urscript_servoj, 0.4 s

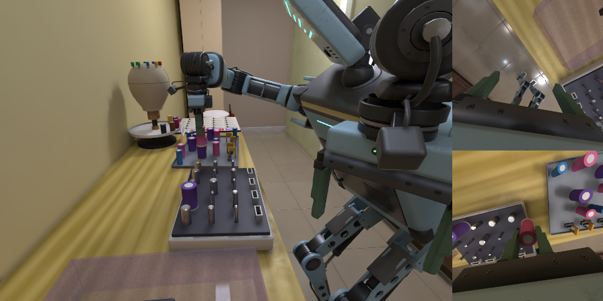R joints 138 45 -85 98 -77 105 -109, 517 -237 189, -1 -1 -100, -26 -97 1, 31. L joints 19 125 31 119 126 -85 69, 404 331 220, 0 0 -100, 47 -88 0, 110. Torso joints 313. Base. Camera 619 498 414, -23 -90 -38, -97 26 -2
servoj([2.4142, 0.7781, -1.4787, 1.7152, -1.3378, 1.8257, -1.9089]) # right
rq_move(183) # right
servoj([0.3281, 2.1879, 0.5472, 2.0703, 2.1964, -1.4754, 1.2129]) # left
rq_move(0) # left
set_torso([0.313])
set_base([0.000, 0.000, 0.0000])

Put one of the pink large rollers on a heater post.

servoj([2.3890, 0.4945, -1.4699, 1.5149, -1.3655, 1.8021, -1.8676]) # right
rq_move(191) # right
servoj([0.3282, 2.1864, 0.5466, 2.0703, 2.1962, -1.4751, 1.2122]) # left
set_base([0.000, 0.000, 0.0003])
